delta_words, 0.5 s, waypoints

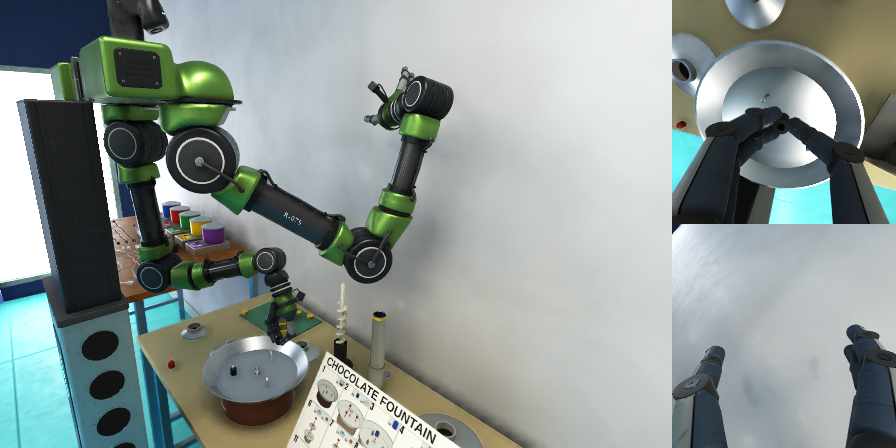R 132 -50 1009, -3 -29 96, 63 -75 -21, 126, tips 0 -75 146, 12 74 147, -12 74 147. L -151 622 948, -12 99 8, 74 14 -66, 6, tips 0 12 145, 12 -11 146, -12 -11 146. Base. Camera 810, 1 28 96, 100 -2 0

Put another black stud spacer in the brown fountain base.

R right 0 tipaway 0i500500500m500500500 L left 21 down 22 near 93 tipnear 2 cw 9 tipright 4 close 6t500491497i500508497m500506498 B500500500
